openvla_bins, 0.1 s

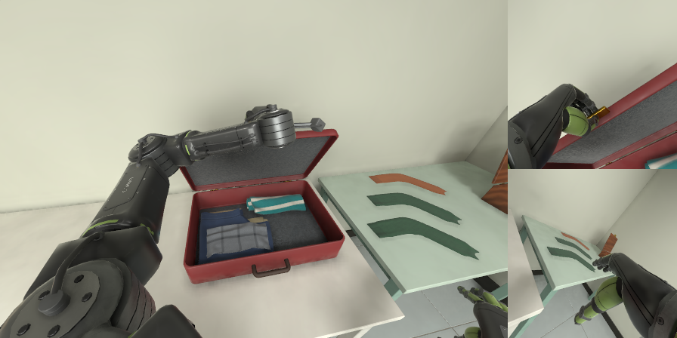R 481 342 417, 29 49 82, 53 -80 29, 96, tips 15 -13 123, 22 106 124, 4 107 126, -13 107 122, -28 104 102. L 30 -115 572, -9 33 94, 13 94 -32, 3, tips 16 -41 122, 20 -59 125, 4 -60 124, -12 -60 121, -28 -58 109. Base. Head 37 34. Camera 700, 0 -82 -57

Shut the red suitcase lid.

128 128 128 128 128 128 255 128 128 128 128 128 128 128 128 128 128 128 128 128 128 128 130 135 124 134 129 130 0 128 128 128 128 128 128 128 128 128 128 128 128 128 128 128 128 128 128 128 128
